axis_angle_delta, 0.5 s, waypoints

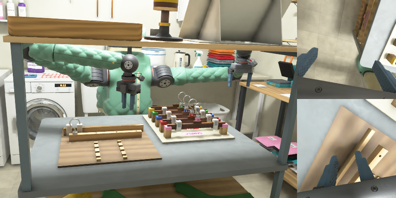R 623 -107 125, -1 0 -100, 72 69 0, 34. L 516 565 208, 0 0 -100, 0 -100 0, 110. Base. Camera 1830 -345 500, -93 26 -26, 26 97 5

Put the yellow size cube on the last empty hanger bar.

right position: 5.6 -14.9 -0.8; rotation: 0.00 -0.01 1.00 30.2
left position: 0.0 0.0 0.0
base: 0.0 0.0 0.0
